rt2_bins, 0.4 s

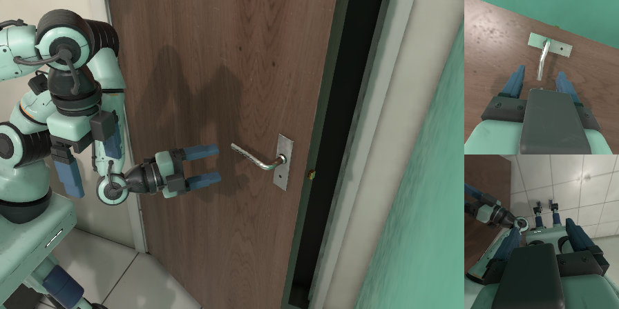R 297 14 1167, 0 0 -100, 0 -100 0, 94. L 402 265 1021, 75 66 4, 9 -5 -99, 66. Camera 688 -394 1619, -27 73 -62, 93 37 3

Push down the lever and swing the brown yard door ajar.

1 128 128 128 128 128 128 0 128 128 128 128 128 128 76
